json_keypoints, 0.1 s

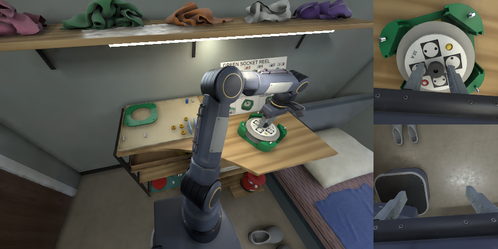R 329 -348 842, 0 0 -100, 0 -100 0, 110. L 451 414 858, 1 0 -100, -99 -13 -1, 42. Base. Head 78 47. Camera -12 78 1309, 14 67 -73, 98 -20 0
{"right": {"points": [328.9, -348.4, 961.7, 328.7, -283.3, 841.8, 328.6, -413.3, 841.7]}, "left": {"points": [450.6, 414.4, 978.3, 420.7, 410.3, 858.1, 481.9, 418.6, 858.5]}, "base": [0.0, 0.0, 0.000], "head": [1.370, 0.821]}

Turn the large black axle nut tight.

{"right": {"points": [328.8, -348.5, 961.6, 328.7, -283.4, 841.7, 328.7, -413.4, 841.6]}, "left": {"points": [450.6, 414.6, 978.5, 425.7, 396.3, 858.5, 476.5, 431.5, 858.5]}, "base": [0.1, 0.0, 0.000], "head": [1.369, 0.821]}
